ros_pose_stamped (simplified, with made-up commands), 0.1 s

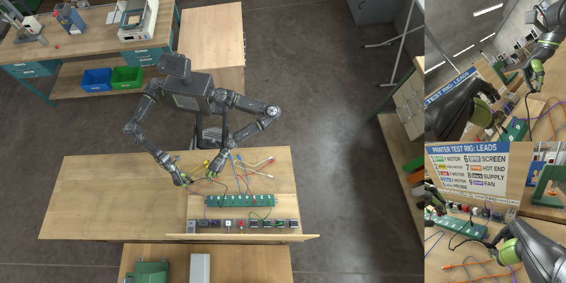R 540 142 147, -18 57 -81, 95 32 2, 0, tips 15 37 124, 16 57 125, 7 45 63, -10 43 56, -22 41 51. L 490 270 219, 54 -18 -82, -79 24 -57, 24, tips 15 -27 124, 24 -66 125, 6 -66 125, -10 -40 66, -22 -39 59. Base. Camera 818 578 1492, -38 -26 -89, -29 95 -15
right_pose: {position: {x: 0.5403, y: 0.1424, z: 0.1471}, orientation: {x: -0.550, y: -0.774, z: -0.187, w: 0.250}}
right_gripper: {position: 0.0000}
right_thumb: {thumb_x: 0.0150, thumb_y: 0.0367, thumb_z: 0.1242}
right_index: {index_x: 0.0159, index_y: 0.0571, index_z: 0.1253}
right_middle: {middle_x: 0.0068, middle_y: 0.0450, middle_z: 0.0629}
right_ring: {ring_x: -0.0103, ring_y: 0.0431, ring_z: 0.0561}
right_little: {little_x: -0.0221, little_y: 0.0415, little_z: 0.0509}
left_pose: {position: {x: 0.4899, y: 0.2700, z: 0.2189}, orientation: {x: -0.567, y: 0.768, z: -0.244, w: 0.171}}
left_gripper: {position: 0.0242}
left_thumb: {thumb_x: 0.0148, thumb_y: -0.0269, thumb_z: 0.1245}
left_index: {index_x: 0.0238, index_y: -0.0659, index_z: 0.1255}
left_middle: {middle_x: 0.0062, middle_y: -0.0663, middle_z: 0.1252}
left_ring: {ring_x: -0.0102, ring_y: -0.0404, ring_z: 0.0659}
left_little: {little_x: -0.0216, little_y: -0.0388, little_z: 0.0594}
base: {forward: 0.0000, left: 0.0000, turn_left: 0.000}

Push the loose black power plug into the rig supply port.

right_pose: {position: {x: 0.5389, y: 0.1491, z: 0.1515}, orientation: {x: -0.548, y: -0.751, z: -0.215, w: 0.298}}
right_gripper: {position: 0.0003}
right_thumb: {thumb_x: 0.0166, thumb_y: 0.0508, thumb_z: 0.1192}
right_index: {index_x: 0.0183, index_y: 0.0424, index_z: 0.1196}
right_middle: {middle_x: 0.0067, middle_y: 0.0450, middle_z: 0.0629}
right_ring: {ring_x: -0.0106, ring_y: 0.0426, ring_z: 0.0559}
right_little: {little_x: -0.0214, little_y: 0.0416, little_z: 0.0515}
left_pose: {position: {x: 0.4888, y: 0.2216, z: 0.2146}, orientation: {x: -0.539, y: 0.775, z: -0.223, w: 0.245}}
left_gripper: {position: 0.0238}
left_thumb: {thumb_x: 0.0149, thumb_y: -0.0269, thumb_z: 0.1245}
left_index: {index_x: 0.0238, index_y: -0.0654, index_z: 0.1250}
left_middle: {middle_x: 0.0062, middle_y: -0.0657, middle_z: 0.1247}
left_ring: {ring_x: -0.0103, ring_y: -0.0406, ring_z: 0.0651}
left_little: {little_x: -0.0214, little_y: -0.0388, little_z: 0.0594}
base: {forward: 0.0000, left: -0.0001, turn_left: 0.000}
